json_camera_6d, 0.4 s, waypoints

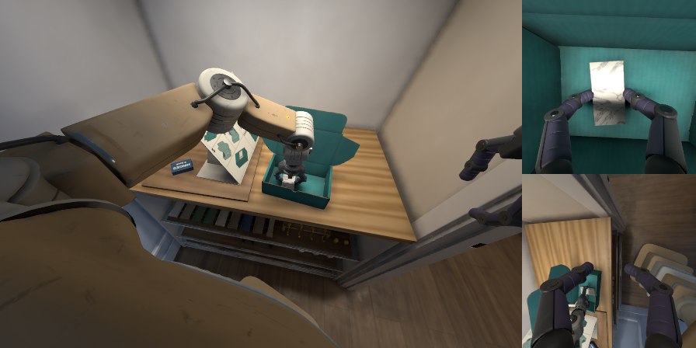R 330 28 269, 25 46 85, -24 88 -41, 46, tips 0 -32 146, 0 31 147. L 114 26 704, 6 41 91, 97 18 -15, 43, tips 0 29 145, 0 -31 146. Base. Head 32 49. Camera 571, 0 -65 -76
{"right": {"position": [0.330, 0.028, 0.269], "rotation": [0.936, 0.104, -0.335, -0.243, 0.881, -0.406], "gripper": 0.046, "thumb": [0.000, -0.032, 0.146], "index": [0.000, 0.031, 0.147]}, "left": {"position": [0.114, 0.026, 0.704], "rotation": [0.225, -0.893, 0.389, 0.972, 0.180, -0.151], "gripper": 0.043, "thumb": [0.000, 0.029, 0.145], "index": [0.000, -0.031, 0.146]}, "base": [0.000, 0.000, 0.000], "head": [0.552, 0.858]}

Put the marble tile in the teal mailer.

{"right": {"position": [0.330, 0.028, 0.268], "rotation": [0.937, 0.110, -0.333, -0.248, 0.879, -0.408], "gripper": 0.047, "thumb": [0.000, -0.032, 0.146], "index": [0.000, 0.032, 0.147]}, "left": {"position": [0.114, 0.027, 0.705], "rotation": [0.226, -0.893, 0.388, 0.972, 0.180, -0.151], "gripper": 0.054, "thumb": [0.000, 0.035, 0.146], "index": [0.000, -0.036, 0.146]}, "base": [0.000, 0.000, -0.001], "head": [0.550, 0.857]}
